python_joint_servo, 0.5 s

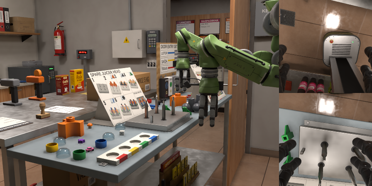R joints 3 -13 92 39 108 162 14, 502 -220 1041, 0 0 -100, 0 100 0, 95, tips 18 -57 147, 18 54 147, -18 54 147, -18 -54 147. L joints 1 -63 91 89 111 158 -160, 331 204 987, 0 0 -100, 0 -100 0, 126, tips 18 74 147, 18 -74 147, -18 -74 147, -18 74 147. Torso joints 758. Base. Camera 234 1265 1241, 32 -94 -15, -95 -32 -2
right.servo_j([0.056, -0.228, 1.605, 0.678, 1.882, 2.828, 0.253])
right.gripper.move(0.095)
right.move_thumb(0.018, -0.057, 0.147)
right.move_index(0.018, 0.054, 0.147)
right.move_middle(-0.018, 0.054, 0.147)
right.move_ring(-0.018, -0.054, 0.147)
left.servo_j([0.025, -1.099, 1.583, 1.545, 1.946, 2.754, -2.791])
left.gripper.move(0.126)
left.move_thumb(0.018, 0.074, 0.147)
left.move_index(0.018, -0.074, 0.147)
left.move_middle(-0.018, -0.074, 0.147)
left.move_ring(-0.018, 0.074, 0.147)
torso.move(0.758)
base.move(0.000, 0.000, 0.000)

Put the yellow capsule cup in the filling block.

right.servo_j([0.082, -0.226, 1.605, 0.672, 1.883, 2.822, 0.230])
right.gripper.move(0.061)
right.move_thumb(0.018, -0.042, 0.147)
right.move_index(0.018, 0.033, 0.147)
right.move_middle(-0.018, 0.033, 0.147)
right.move_ring(-0.018, -0.033, 0.147)
left.servo_j([0.024, -1.100, 1.583, 1.547, 1.946, 2.753, -2.791])
